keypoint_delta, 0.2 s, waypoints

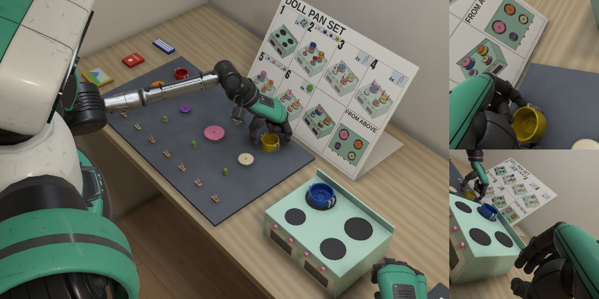R 273 892 536, 4 87 50, 7 -50 86, 12, tips 15 33 124, 21 60 125, 4 61 125, -12 61 122, -28 63 109. L 115 1002 1012, 0 100 -1, -100 0 -5, 38, tips 15 -10 124, 15 -83 125, 6 -44 74, -10 -40 66, -21 -39 60. Base. Camera 1029, 0 71 70, 100 0 0

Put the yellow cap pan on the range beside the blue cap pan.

R500500500t500500500i500500500m500500500r500500500l500501500 L500500500504500500495500499t500496500i500504500m500500500r500500499l500500500
